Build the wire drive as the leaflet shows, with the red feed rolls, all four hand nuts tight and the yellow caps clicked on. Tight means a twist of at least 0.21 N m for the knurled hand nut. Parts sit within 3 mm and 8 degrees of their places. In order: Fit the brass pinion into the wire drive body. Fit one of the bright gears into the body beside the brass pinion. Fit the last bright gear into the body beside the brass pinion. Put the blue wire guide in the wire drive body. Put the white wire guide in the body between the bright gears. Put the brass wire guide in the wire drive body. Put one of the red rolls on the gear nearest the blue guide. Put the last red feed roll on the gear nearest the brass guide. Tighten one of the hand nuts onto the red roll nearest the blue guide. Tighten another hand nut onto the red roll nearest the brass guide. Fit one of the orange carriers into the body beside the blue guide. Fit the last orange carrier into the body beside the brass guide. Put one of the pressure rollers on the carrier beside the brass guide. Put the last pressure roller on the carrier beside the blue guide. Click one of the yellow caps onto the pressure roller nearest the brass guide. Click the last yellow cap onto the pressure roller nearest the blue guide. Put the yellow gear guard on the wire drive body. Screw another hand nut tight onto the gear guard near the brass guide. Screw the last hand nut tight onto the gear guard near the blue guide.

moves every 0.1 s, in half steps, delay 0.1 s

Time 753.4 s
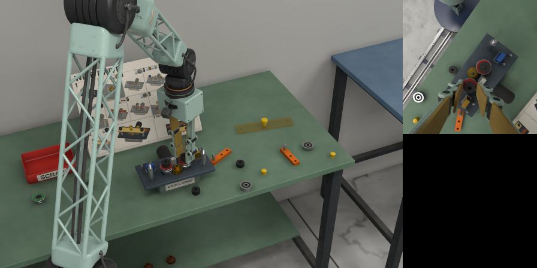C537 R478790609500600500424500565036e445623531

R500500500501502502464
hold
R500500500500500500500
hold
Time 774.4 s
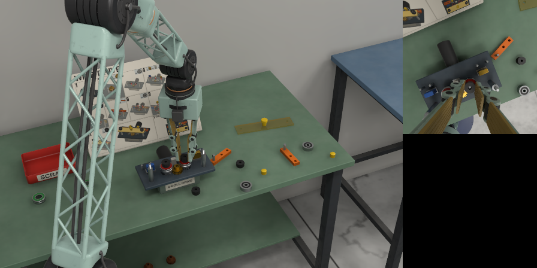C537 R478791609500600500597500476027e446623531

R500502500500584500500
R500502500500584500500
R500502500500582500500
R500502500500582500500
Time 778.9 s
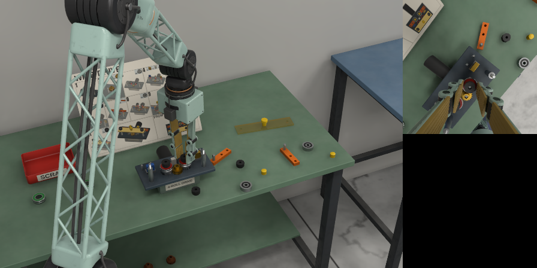C537 R478791609500600500583500444036e446623532

R500500500500418500500
R500500500500418500500
R500500500500418500500
R500500500500416500500
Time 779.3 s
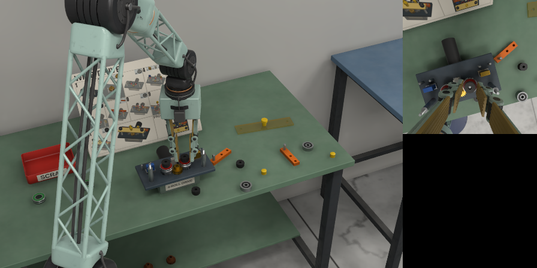C537 R478791609500600500600500503036e446623532

R500500500500422500500
R500500500500452500500
hold
hold
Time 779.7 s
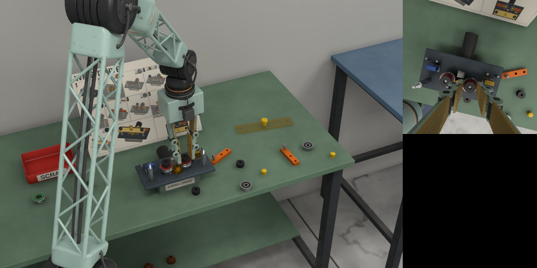C537 R478791609500600500588500547036e446623532

R500500500500502500464
hold
hold
hold
hold
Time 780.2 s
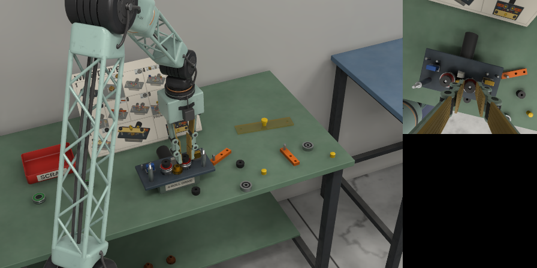C537 R478791609500600500589500546027e446623532

hold
R500500500500504500500
R500500500500532500500
R500500500500562500500
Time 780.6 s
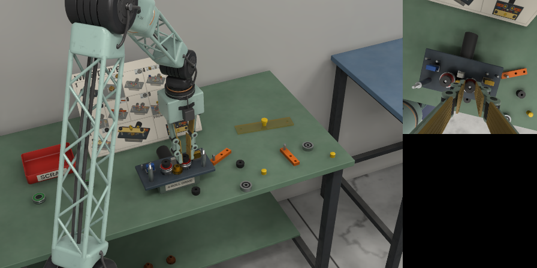C537 R478791609500600500589500545027e446623532

R500500500500576500500
R500500500500578500500
R500500500500578500500
R500500500500578500500
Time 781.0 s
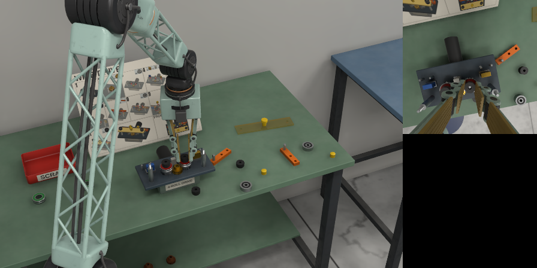C537 R478791609500600500600500495027e446623532

R500500500500576500500
R500500500500578500500
R500500500500578500500
R500500500500578500500
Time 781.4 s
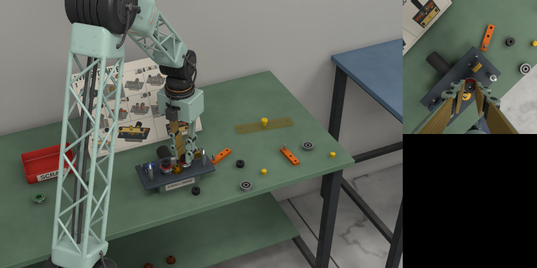C537 R478791609500600500580500440027e446623532

R500500500500576500500
R500500500500576500500
R500500500500578500500
R500500500500578500500
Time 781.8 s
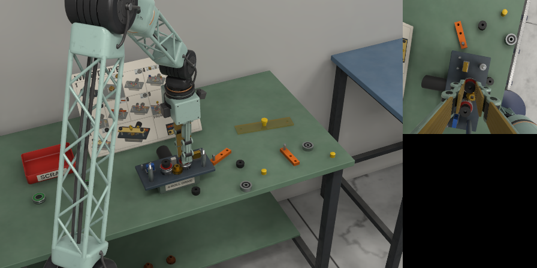C537 R478791609500600500534500406027e446623532

R500500500500578500500
R500500500500576500500
R500500500500576500500
R500500500500578500500
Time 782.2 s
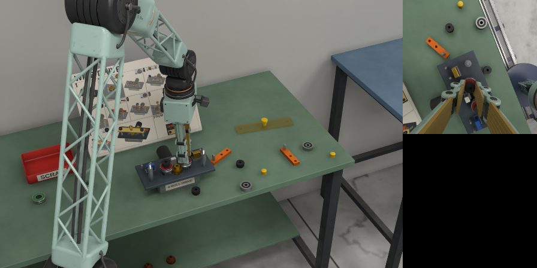C537 R478791609500600500476500403027e446623532

R500500500500578500500
R500500500500574500500
R500500500500546500500
R500500500500518500500
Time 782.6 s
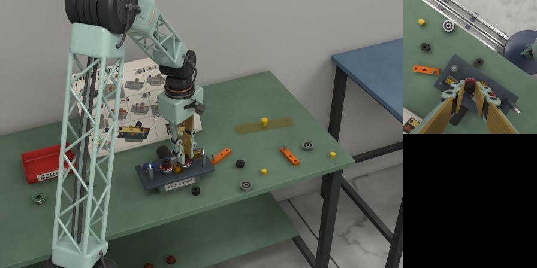C537 R478791609500600500428500431027e446623532

hold
hold
R500500500500504500515
R500500500500504500508
hold
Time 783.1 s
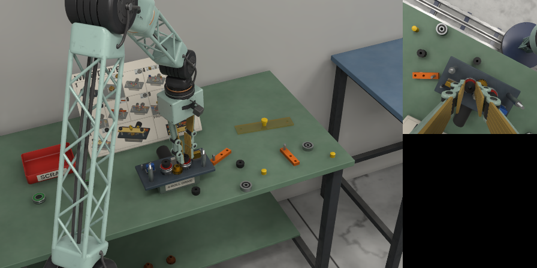C537 R478791609500600500423500436027e446623532

hold
hold
hold
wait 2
R504478501500496500500
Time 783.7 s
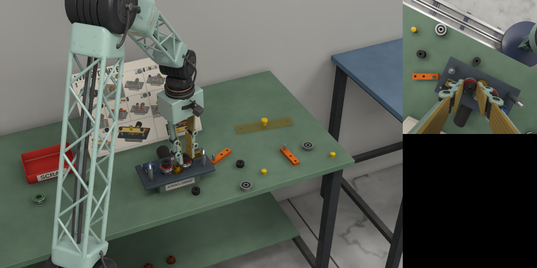C537 R478791609500600500422500437035e446623532

R514456504500488500506
R539440510500476500500
R567440518500468500521
R589450522498464501500
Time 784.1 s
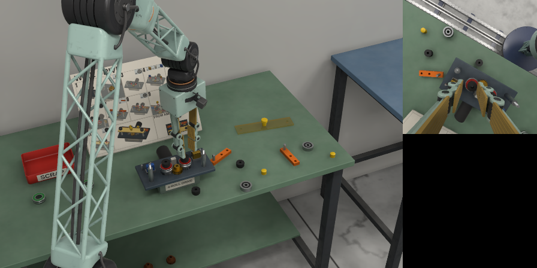C537 R482783610500600500429501430041e445621528

R599466527498462501520
R605482531500460500500
R606488529501460497519
R606496529501462496500
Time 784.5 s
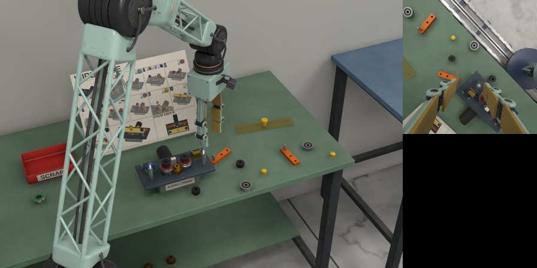C537 R502774615498600500451499413070e454624530

R606502529501462496520
R609508530501462496500
R608514528501462496515
R606524529501460497500
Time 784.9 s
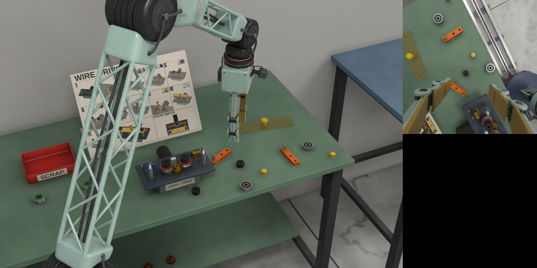C537 R524774622498600500478499402099e467631538

R604528529501460497500
R602536528503462495500
R599546527503462495500
R592558523503462495500
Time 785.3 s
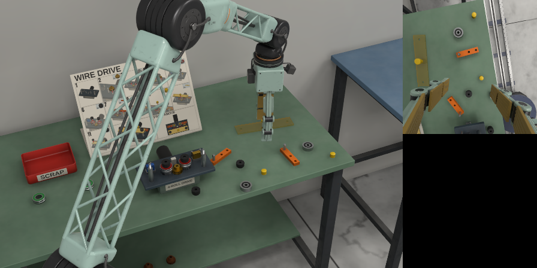C537 R546779628498600499508499400108e481642546

R583568522503462495500
R562574516503466495500
R539574510503472495500
R521560506503482495500
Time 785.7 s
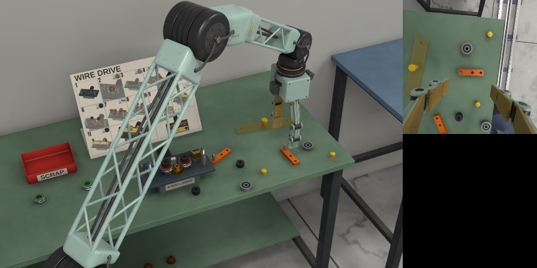C537 R563793632498600499534500406108e495655554

R509540501503490495500
R502520499
hold
R500500500
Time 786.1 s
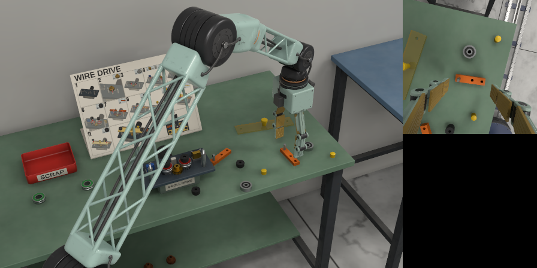C537 R565802633500600499543500410108e498659557

hold
hold
hold
R500516500500500500496
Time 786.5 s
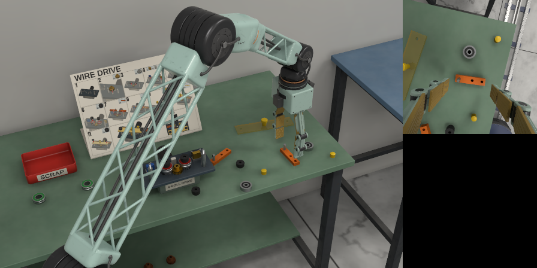C537 R565802633500600500543500410108e497658557

R499532498500500500494
R500544500
R500542500
R500536500
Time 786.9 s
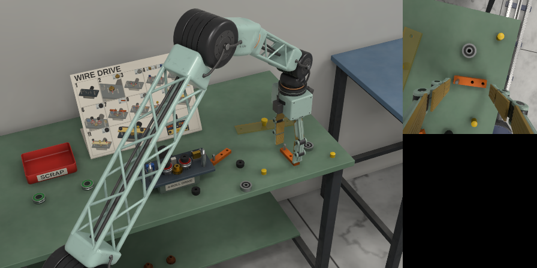C537 R565809633500600500543500410102e499661558

R499528498
R500514500
hold
hold
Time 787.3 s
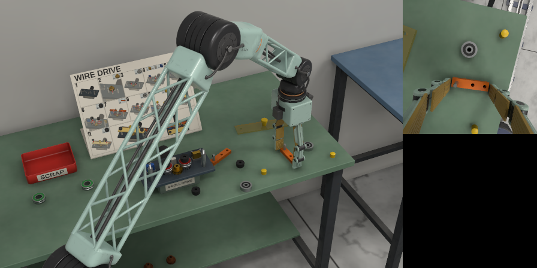C537 R565814633500600500543500410102e500663560

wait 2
R500500500500500500460
R500500500500500500460
R500500500500500500460
R500500500500500500460
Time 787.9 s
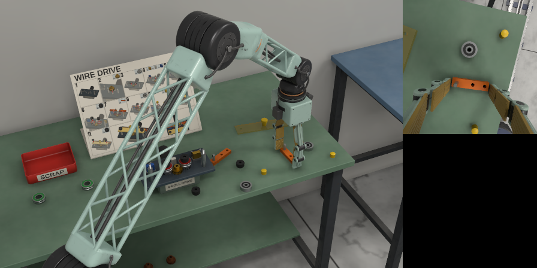C537 R565814633500600500543500410098e500663560

R500500500501500502490
R500500500501500502490
R500500500500500500490
hold
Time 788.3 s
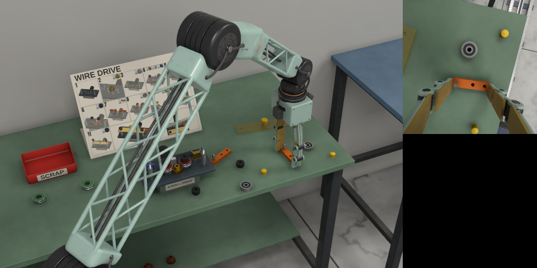C537 R565814633500600500543500410091e500663560

hold
hold
hold
R500476500
R500450500500502500500
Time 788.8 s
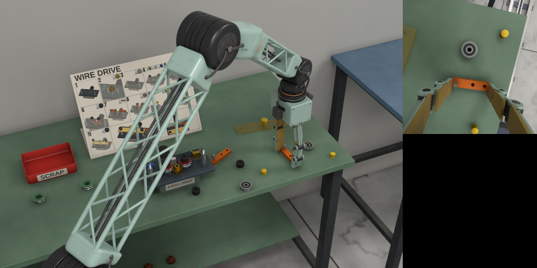C537 R565814633500600500543500410091e500663560

R493418498500508500500
R484406497500516500500
R461404491500526500500
R437418489499534503500
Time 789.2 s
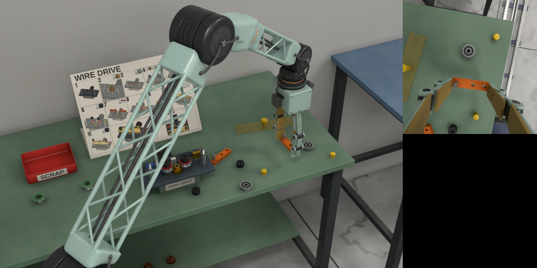C537 R564799633501600501537500407091e495656555

R418438487499536503500
R407448484497538503500
R401458481497538503500
R398466483497538503500
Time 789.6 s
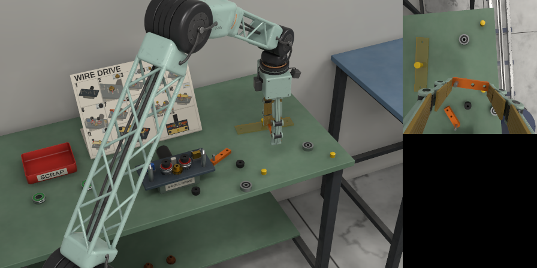C537 R548784630501600501511501401091e482643547

R398474483497538503500
R395478481497538505500
R395482479499538504500
R395484481499538504500
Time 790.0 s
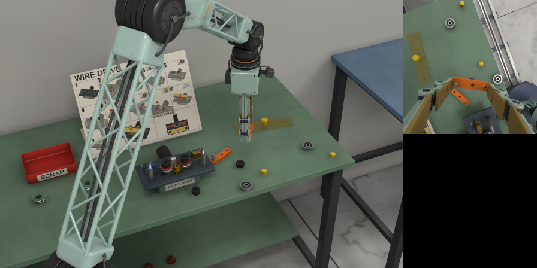C537 R526778626502600500482501402091e468633541

R393490482499538504500
R393494482497538505500
R393496480497538505500
R393500480499538504500
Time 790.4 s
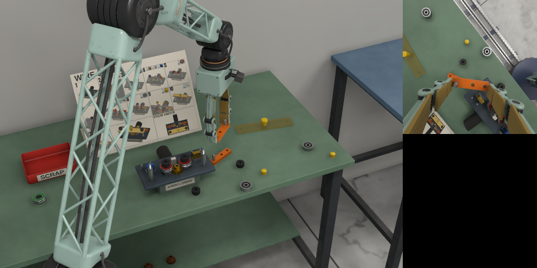C537 R503775622502600501454502411091e455626534

R393504480499536504500
R393508482499536504500
R395514481497538505500
R395520479499538504500
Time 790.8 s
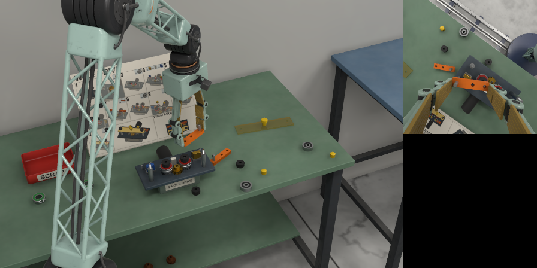C537 R480776618502600501431502427091e443621529

R397530481499538504500
R402538483499538504500
R420548486499534504500
R442554489499528504500
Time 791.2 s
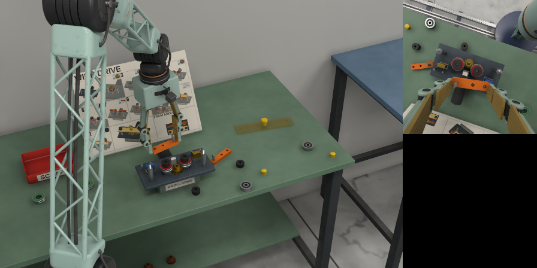C537 R459782613502600500413502450091e434620527

R469550495502518506500
R489538497501508504500
R497520499
hold
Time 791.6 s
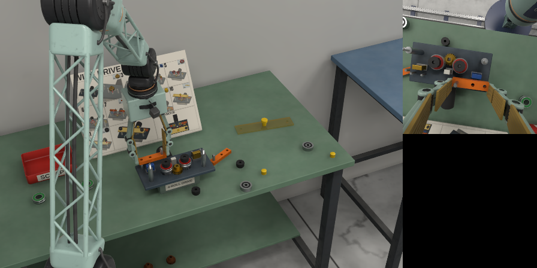C537 R451792612501600500407501463091e433622532

R500500500
R500500500
hold
hold
hold
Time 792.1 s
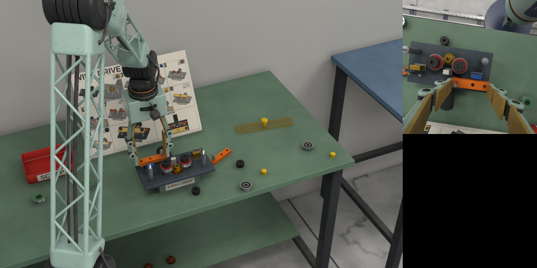C537 R450793612500600500407500463091e433622533

R500504500
R500508500
R500510500
R500510500
R500510500
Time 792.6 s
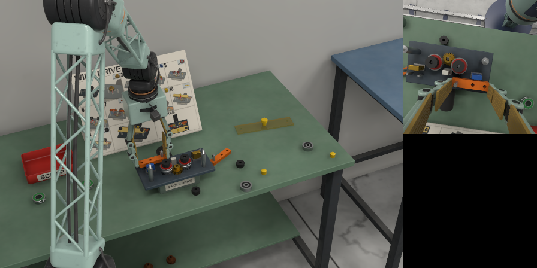C537 R450794612500600500407500463091e433622534

R500512500
R500512500
R500512500
R500510500
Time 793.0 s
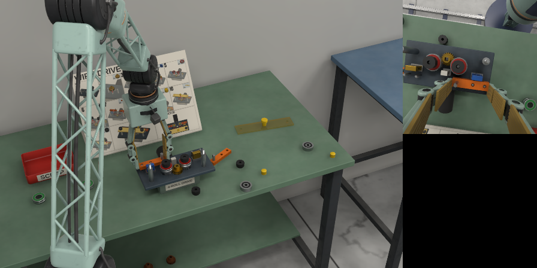C537 R450797612500600500407500463091e434623536

R500510500
R500508500
R500504500
hold
